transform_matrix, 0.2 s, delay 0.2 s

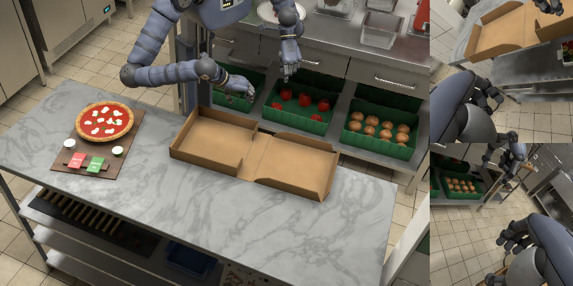R 395 -203 118, 5 13 -99, 39 91 14, 44, tips 15 17 124, 21 76 126, 4 77 125, -12 77 122, -28 79 109. L 403 33 118, 0 0 -100, -84 55 0, 29, tips 15 -16 124, 15 -78 125, 6 -43 74, -10 -40 66, -21 -39 60. Base. Camera 1244 -1068 1149, -52 46 -72, 65 76 1
right matrix: -0.921 0.386 0.053 0.395 0.390 0.911 0.132 -0.203 0.002 0.142 -0.990 0.118; gripper: 0.044; thumb: 0.015 0.017 0.124; index: 0.021 0.076 0.126; middle: 0.004 0.077 0.125; ring: -0.012 0.077 0.122; little: -0.028 0.079 0.109
left matrix: -0.549 -0.836 0.003 0.403 -0.836 0.549 -0.001 0.033 -0.001 -0.003 -1.000 0.118; gripper: 0.029; thumb: 0.015 -0.016 0.124; index: 0.015 -0.078 0.125; middle: 0.006 -0.043 0.074; ring: -0.010 -0.040 0.066; little: -0.021 -0.039 0.060
base: 0.000 0.000 0.000

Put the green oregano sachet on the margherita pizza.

right matrix: -0.917 0.394 0.054 0.395 0.398 0.908 0.131 -0.203 0.003 0.142 -0.990 0.118; thumb: 0.015 0.018 0.124
left matrix: -0.549 -0.836 0.002 0.404 -0.836 0.549 -0.001 0.032 0.000 -0.003 -1.000 0.118; index: 0.016 -0.077 0.125; ring: -0.010 -0.040 0.067; little: -0.021 -0.039 0.059
base: 0.011 -0.001 -0.234
